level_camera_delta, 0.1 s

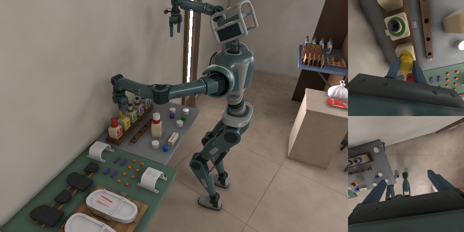R 14 522 1763, 0 100 0, 42 0 91, 110. L -307 831 1210, 0 100 1, 62 0 -78, 32. Base. Camera 985, 1 58 81, 100 -1 0

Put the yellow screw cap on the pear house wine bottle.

R500500500 L501503499500555500468 B500500500
